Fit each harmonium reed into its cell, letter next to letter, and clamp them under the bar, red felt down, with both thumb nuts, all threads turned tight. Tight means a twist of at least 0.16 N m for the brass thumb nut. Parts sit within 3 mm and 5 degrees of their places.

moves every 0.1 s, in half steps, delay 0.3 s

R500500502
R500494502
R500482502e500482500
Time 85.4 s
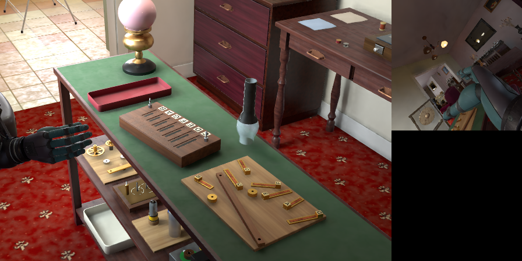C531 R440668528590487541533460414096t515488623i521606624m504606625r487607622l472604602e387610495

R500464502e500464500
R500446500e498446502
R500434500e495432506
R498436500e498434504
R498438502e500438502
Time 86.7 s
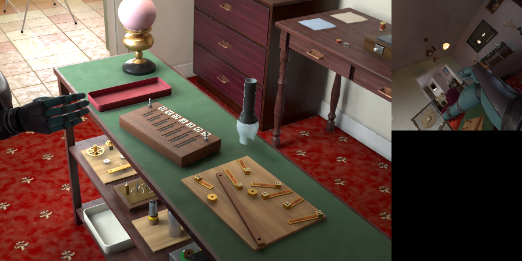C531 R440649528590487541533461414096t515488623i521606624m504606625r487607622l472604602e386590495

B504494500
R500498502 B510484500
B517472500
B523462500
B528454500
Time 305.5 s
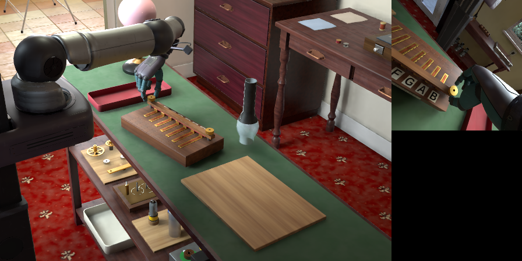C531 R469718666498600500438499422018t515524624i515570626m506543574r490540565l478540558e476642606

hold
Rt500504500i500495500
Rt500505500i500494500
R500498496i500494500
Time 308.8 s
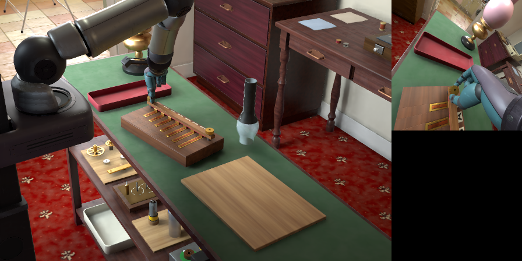C531 R470718666500600499477501597011t515528624i516563626m507545562r490543556l478542551e494607576

R493480493502386502500t500497500r500499504
R490488495502372502500t500499500i500503500m500498508r500498507l501498506
R490494497500362502500m500499507l500499503
R492496497500358502500i500499500m500500506r500500504l500500503e445544623
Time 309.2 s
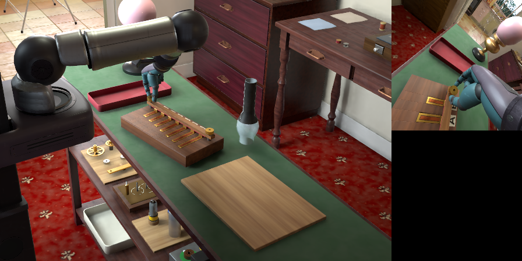C531 R470716666501600499444502583017t515524624i515568626m507545563r490543556l478542551e501626567

R494498497500356502500m500500502r500500502l500500502e430528636
R498500498500356502500m500500502r500500502
R500506498498360500500m500501502
R504514500498364500500m500501502r500500502l500500501
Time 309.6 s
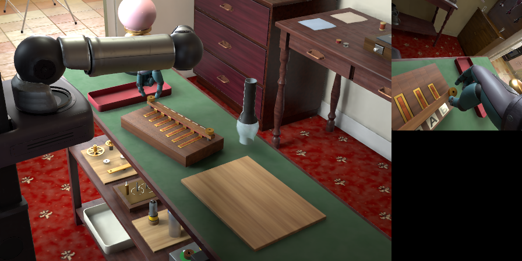C531 R469715666501600500402501520019t515523624i515571626m507543572r490541563l478540556e496640579

R506516501498386498500r500499501
R504510498498426498500
hold
R502498498500488498500l501499501
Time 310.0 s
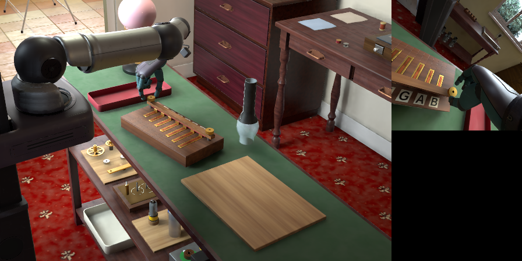C531 R469716666499600501418500442019t515523624i515570626m507543574r490541565l478540558e482641600

hold
hold
R500498498500500498500t500503500i500495500
R500498498500500496500t500505500i500493500
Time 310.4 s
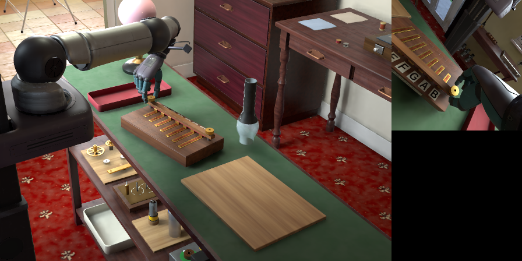C531 R469718666499600500441499419019t515523624i515570626m507544574r490540566l478540559e476641607

hold
R498500498500504498500t500504500i501493499
R498500498500524500500t500504500i500498499e509512489
R498498498500552500500t500504500
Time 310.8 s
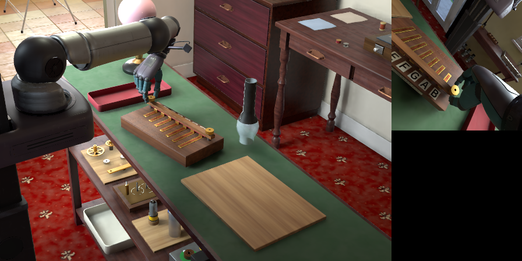C531 R469718666500600500442500419014t515526624i515566626m507544574r490540566l479539559e476641607

R498496498502580500500t500503499i501494499
R498496498502602500500t501507498i502488497m500500498r500501498l500500498e566508424
R496496498502612500500t501513496i502483495m500500497r500500497
R496496498500618500500i502484495m500500497l501500497
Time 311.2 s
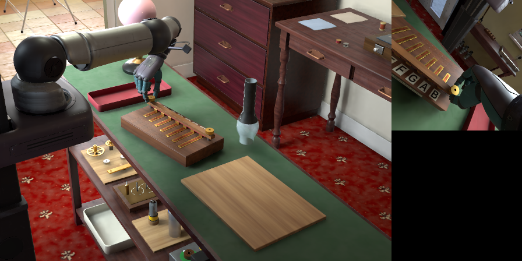C531 R469718666501600500428501430011t515529625i515565626m507544574r490540566l479539559e480642603

R496496498500618500500t502514496m500500497r500500497e570500389
R496496496502620500500m500500497r500500497l501501497
R496496496502618500500t502515496m500500497r500500497
R499498494502618502500t502515496m500500497r500500497l500500498
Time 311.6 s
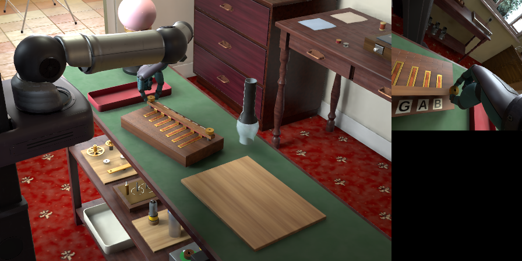C531 R469718666502600499401502488010t515528624i515562625m507544571r490540563l479539557e492642586

R498498496502612502500m500500497r500500497l500500498e530448421
R501498494502606500500
R502496496502594500500t504515496m500500497r500501498l500501498
R504496496502584500500
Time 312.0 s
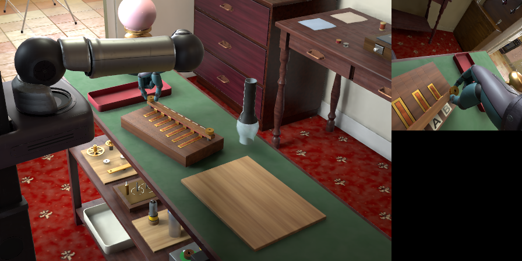C531 R469718666501600499412502547010t514528624i516562625m507544568r490540560l479540554e499639573

R502500498502572498500
R500502498502560498500t504515496m500501498r499501499l500501499
R500502498500538498500
R500500498500520500500
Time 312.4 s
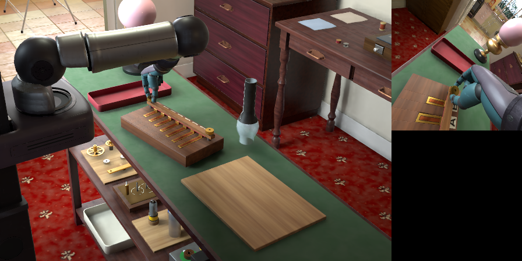C531 R469718666500600499452501588010t514528624i516562626m507544565r491540558l479540552e500624568

Rr500501499
hold
hold
Rt502511497i501490497r500501500
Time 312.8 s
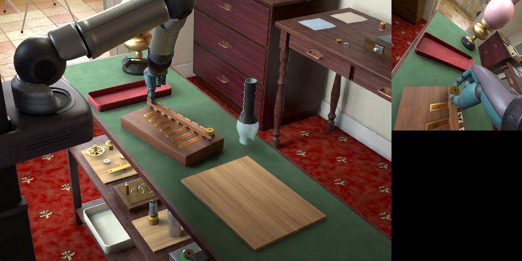C531 R469718666499600499478501598010t515528624i516562625m507545563r490541557l478541551e492605577

R498498498500494498500t501504499i501496499r499500500
R498494496500474498500t500499500i500501500r500499500
R501488494500450500500t500497500i500503500r500499500e562620424
R503482492500424502500t500495500i500505500e561656420
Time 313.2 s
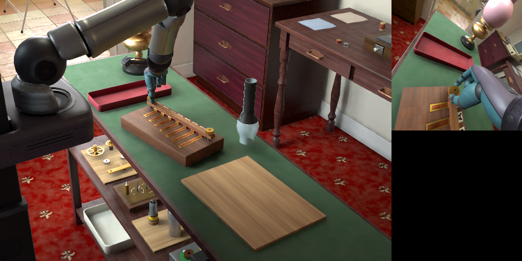C531 R469718666500600499478501598011t515528624i515562626m507545563r490542556l478541551e492605578

R499478494502402502500t500494500i500507500m500498503r500500503l500500503
R495482493502386502500t500498500i500507499m500498507r500499503l500499503
R490490495502372502500i500503500m499499509r500499507l501498506
R490496495500362502500e462570595
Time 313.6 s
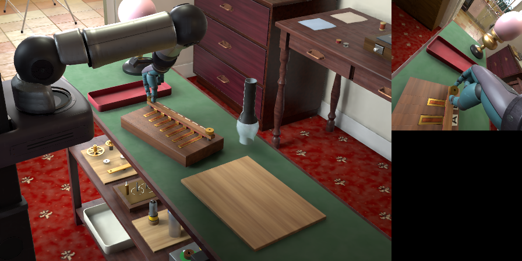C531 R470717666501600498450502587017t515524624i515567626m507545563r490541556l478541551e500620569

R492496497500358502500i500499500m499501505l500500503e445546621
R496498498500356502500m500500502r500500502l500500502e430528636
R498500498500356502500m500500502r500500502l500500502
R500506498500358500500r500500502
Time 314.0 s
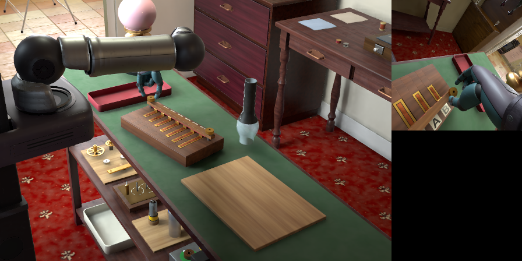C531 R469715665501600500405501530019t515523624i515572626m506543572r490540563l479539557e499638573

R502514498500364500500
R504516498498384500500
R504510498498426498500
hold
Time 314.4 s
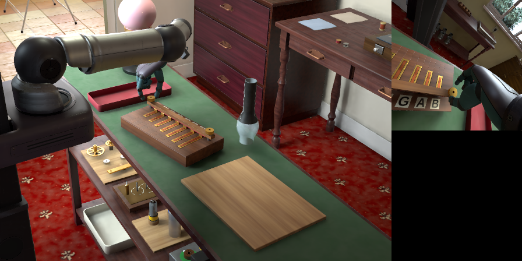C531 R469716665499600501413500450019t515523624i515571625m506543574r490540565l478539559e487642595

hold
hold
hold
R500498500500498498500t500503500i500497500
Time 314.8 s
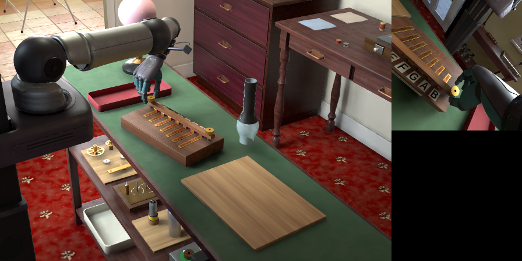C531 R469718665499600500441500419019t515523624i515571625m506543574r490540566l479539559e477641606

R500496502t500505500i500496500
R500498502
R500498500500504498500t500504500i500496500
R500498498500526500500t500504500i500496500e509512491
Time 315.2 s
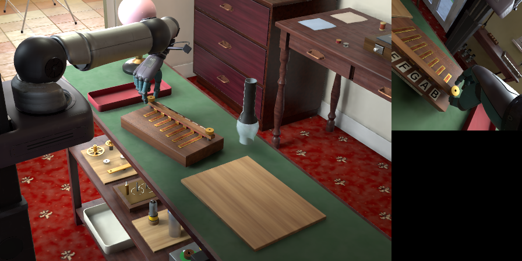C531 R469718666500600500442500418016t515525624i516569625m506543574r490540566l479539559e476641607

R498496498500552500500t500504500i500496500
R498496496502580500500t499500500i499500500
R496496496502600500500t501505499i500495499m500500499
R496496498500612500500t501510497i501490497m500500497r500500497l500500498e574508405
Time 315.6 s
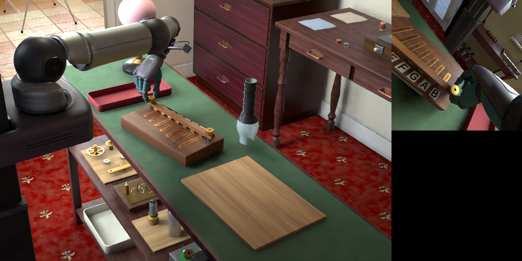C531 R469718666500600500436500423011t515529625i516566626m506543574r490540566l479539559e476642606

R496496498500618500500t503515496i502486496l501500497
R496496498500620500500m500500497r500500497
R496496496502620500500t503516495i502487496m500500497r500500497l501501498e564490384
R496496496502620502500m500500497r500500497l501500498
